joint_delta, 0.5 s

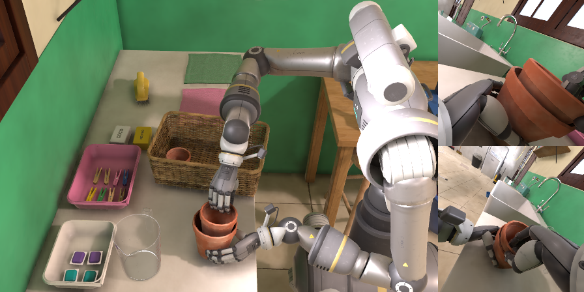R joints 92 24 -95 107 -111 41 -159, 505 111 118, -6 12 -99, 36 93 10, 4, tips 16 41 99, 18 57 105, 4 56 105, -10 57 102, -23 69 92. L joints -2 17 -21 118 -59 -43 153, 536 172 48, 90 -39 -21, -40 -92 0, 81, tips 8 13 102, 19 -88 103, 5 -87 105, -10 -87 103, -23 -84 88. Torso joints 229. Camera 506 969 1077, 2 -76 -65, -100 -4 0

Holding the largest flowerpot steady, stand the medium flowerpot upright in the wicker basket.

R491506512507485476505496t500519489i499476492m499491497r500497499l500500500 L503501502499503498497493t497470503i499517503m499514500r500505501l500499499
